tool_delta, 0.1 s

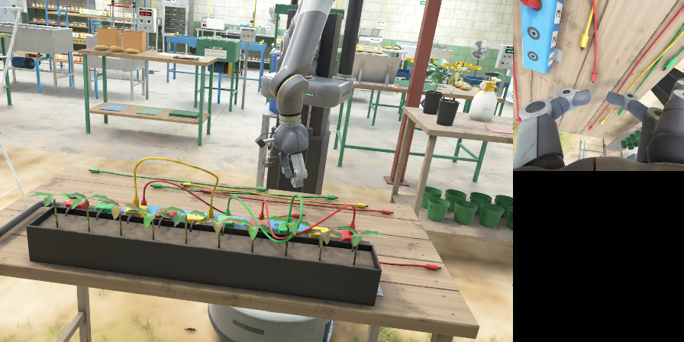R 143 454 1195, 15 99 9, -29 -4 95, 24, tips 0 -25 158, 30 125 157, 0 23 160, -30 125 157. Base. Camera 572, 3 34 94, 100 -9 0

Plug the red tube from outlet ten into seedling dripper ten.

R496495543497494508501t500500500i500500500m500501500r500500500 B500500500
